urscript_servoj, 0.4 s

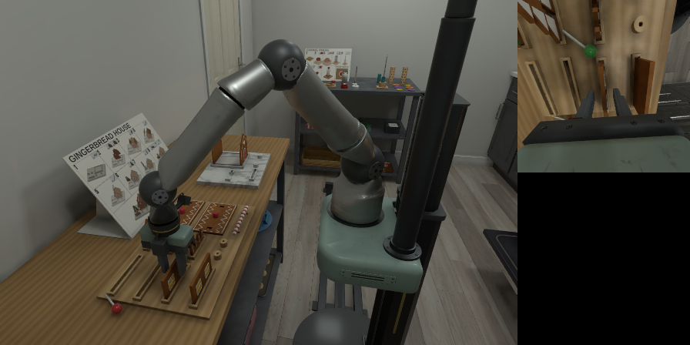R joints -38 37 -2 98 3 45 125, 478 319 61, 0 1 -100, -100 1 0, 34. Torso joints 520. Base. Camera 141 827 620, 20 -86 -47, -98 -22 -2
servoj([-0.6573, 0.6457, -0.0416, 1.7069, 0.0446, 0.7868, 2.1784])
rq_move(176)
set_torso([0.520])
set_base([0.000, 0.000, 0.0000])

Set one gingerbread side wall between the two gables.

servoj([-0.6547, 0.6493, -0.0360, 1.7090, 0.0403, 0.7799, 2.1825])
